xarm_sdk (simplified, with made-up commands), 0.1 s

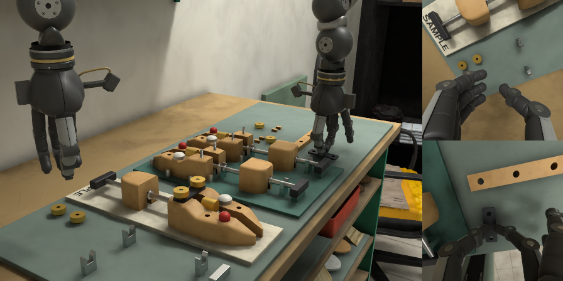R 378 -198 938, 0 0 -100, -11 -99 0, 5, tips 0 -14 144, 23 87 141, 0 9 145, -23 88 140. L 597 350 1039, 0 0 -100, -88 47 0, 20, tips 0 19 145, 23 -18 147, 0 -18 147, -23 -18 147. Base. Camera 52 790 1320, 51 -79 -34, -84 -54 1
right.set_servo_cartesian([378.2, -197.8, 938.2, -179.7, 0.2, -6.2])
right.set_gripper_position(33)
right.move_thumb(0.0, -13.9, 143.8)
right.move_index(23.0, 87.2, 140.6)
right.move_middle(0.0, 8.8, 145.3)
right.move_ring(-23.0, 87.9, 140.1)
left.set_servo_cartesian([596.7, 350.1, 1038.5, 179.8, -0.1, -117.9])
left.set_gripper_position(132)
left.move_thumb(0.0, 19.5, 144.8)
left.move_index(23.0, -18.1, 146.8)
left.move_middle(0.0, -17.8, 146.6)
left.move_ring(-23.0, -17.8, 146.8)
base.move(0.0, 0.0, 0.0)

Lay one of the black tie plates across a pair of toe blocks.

right.set_servo_cartesian([384.7, -193.1, 972.5, -180.1, -0.1, -15.2])
right.set_gripper_position(4)
right.move_thumb(0.0, -11.9, 143.1)
right.move_index(23.0, 84.2, 142.6)
right.move_middle(0.0, 5.0, 143.3)
right.move_ring(-23.0, 84.2, 142.4)
left.set_servo_cartesian([596.4, 350.4, 1038.6, 179.8, 0.0, -117.9])
left.set_gripper_position(131)
left.move_thumb(0.0, 19.2, 145.1)
left.move_index(23.0, -18.2, 146.8)
left.move_middle(0.0, -17.3, 146.9)
left.move_ring(-23.0, -17.9, 146.8)
